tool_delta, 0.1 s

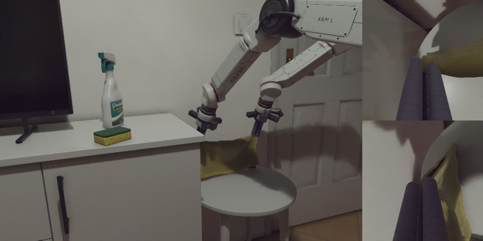R 343 336 1203, -14 92 36, 76 33 -55, 8. L 60 337 1088, -26 92 31, 90 11 42, 8. Camera 1020, -1 21 98, 100 3 0

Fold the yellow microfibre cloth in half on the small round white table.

R495507501500500500496 L491500501500500500492
